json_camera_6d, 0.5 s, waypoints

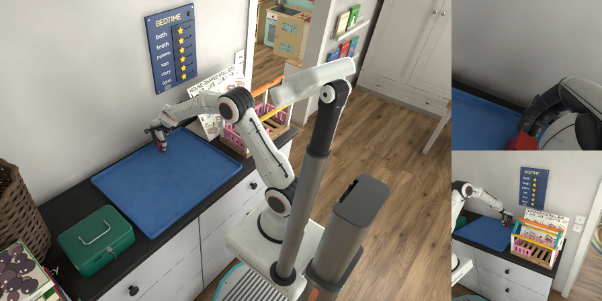R -330 -32 1583, -3 74 67, -52 -58 62, 41, tips 21 36 177, 34 97 178, 9 98 178, -14 57 94, -30 55 85. Base. Camera 1086, 2 -75 -67
{"arm": {"position": [-0.330, -0.032, 1.583], "rotation": [-0.855, 0.332, -0.399, -0.518, -0.584, 0.625], "gripper": 0.041, "thumb": [0.021, 0.036, 0.177], "index": [0.034, 0.097, 0.178], "middle": [0.009, 0.098, 0.178], "ring": [-0.014, 0.057, 0.094], "little": [-0.030, 0.055, 0.085]}, "base": [0.000, 0.000, 0.000]}

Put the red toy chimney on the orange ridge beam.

{"arm": {"position": [-0.329, -0.030, 1.584], "rotation": [-0.855, 0.333, -0.398, -0.518, -0.582, 0.627], "gripper": 0.029, "thumb": [0.022, 0.043, 0.177], "index": [0.034, 0.092, 0.178], "middle": [0.009, 0.094, 0.178], "ring": [-0.014, 0.057, 0.094], "little": [-0.030, 0.056, 0.084]}, "base": [0.000, 0.000, 0.000]}
